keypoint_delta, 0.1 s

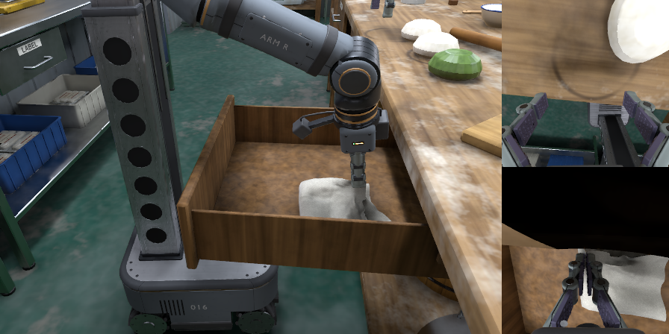R 183 392 570, 19 96 22, -13 25 -96, 2. L 355 225 1128, 0 100 0, 1 0 -100, 106. Camera 1079, -1 54 84, 100 3 0

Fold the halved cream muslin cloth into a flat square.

R504504503500499501503497510 L500500500500500500501501500
